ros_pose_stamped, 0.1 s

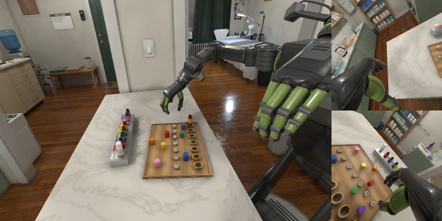R 442 -360 125, 5 -1 -100, 100 1 5, 46, tips 15 16 124, 24 77 125, 7 78 125, -10 40 66, -21 39 60. L 448 128 335, 0 0 -100, -100 0 0, 96, tips 15 12 123, 21 -106 124, 4 -106 125, -13 -107 122, -28 -104 102. Base. Camera 746 290 511, -33 -81 -48, -91 41 -6
right_pose: {position: {x: 0.4423, y: -0.3603, z: 0.1247}, orientation: {x: 0.705, y: 0.709, z: 0.017, w: 0.021}}
right_gripper: {position: 0.0463}
right_thumb: {thumb_x: 0.0154, thumb_y: 0.0160, thumb_z: 0.1238}
right_index: {index_x: 0.0239, index_y: 0.0771, index_z: 0.1249}
right_middle: {middle_x: 0.0068, middle_y: 0.0776, middle_z: 0.1250}
right_ring: {ring_x: -0.0098, ring_y: 0.0403, ring_z: 0.0659}
right_little: {little_x: -0.0210, little_y: 0.0388, little_z: 0.0596}
left_pose: {position: {x: 0.4476, y: 0.1282, z: 0.3354}, orientation: {x: 0.707, y: -0.707, z: -0.002, w: 0.001}}
left_gripper: {position: 0.0960}
left_thumb: {thumb_x: 0.0150, thumb_y: 0.0120, thumb_z: 0.1231}
left_index: {index_x: 0.0211, index_y: -0.1056, index_z: 0.1242}
left_middle: {middle_x: 0.0040, middle_y: -0.1062, middle_z: 0.1253}
left_ring: {ring_x: -0.0125, ring_y: -0.1069, ring_z: 0.1215}
left_little: {little_x: -0.0281, little_y: -0.1044, little_z: 0.1022}
base: {forward: 0.0000, left: 0.0000, turn_left: 0.000}

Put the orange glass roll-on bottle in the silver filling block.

right_pose: {position: {x: 0.3951, y: -0.3504, z: 0.1152}, orientation: {x: 0.683, y: 0.730, z: 0.014, w: 0.016}}
right_gripper: {position: 0.0459}
right_thumb: {thumb_x: 0.0156, thumb_y: 0.0153, thumb_z: 0.1238}
right_middle: {middle_x: 0.0068, middle_y: 0.0774, middle_z: 0.1249}
right_ring: {ring_x: -0.0098, ring_y: 0.0404, ring_z: 0.0654}
right_little: {little_x: -0.0207, little_y: 0.0387, little_z: 0.0597}
left_pose: {position: {x: 0.4475, y: 0.1284, z: 0.3355}, orientation: {x: 0.707, y: -0.707, z: -0.001, w: 0.001}}
base: {forward: -0.0001, left: -0.0001, turn_left: 0.000}
